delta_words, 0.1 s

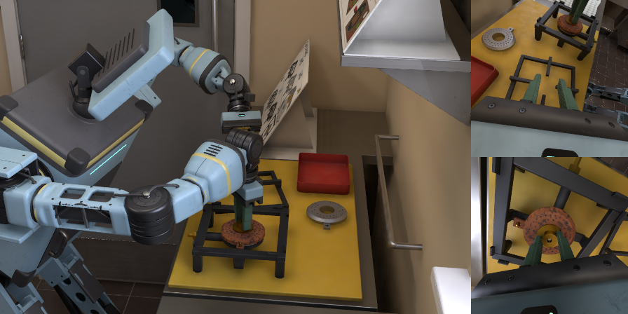R 27 958 1514, 0 100 0, -46 0 89, 29. L 36 928 1824, 12 62 -78, -99 -1 -16, 34. Base. Camera 1057, 0 46 89, 100 -1 0

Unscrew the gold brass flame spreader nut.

R up 1 tipaway 0 close 28 L right 0
